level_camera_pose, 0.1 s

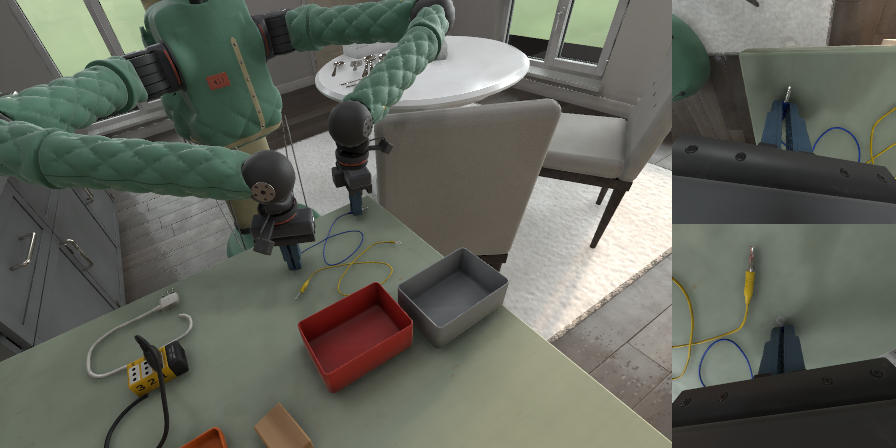R -149 496 486, 0 100 2, -100 0 -4, 4. L -17 495 644, -4 100 0, 26 1 -96, 7. Camera 1309, -8 64 77, 99 13 0
R463624371500600502400500496004 L496624411496600500526501404007

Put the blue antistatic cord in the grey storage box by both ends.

R463623371500600502400500495000 L496623411496600499526500404000
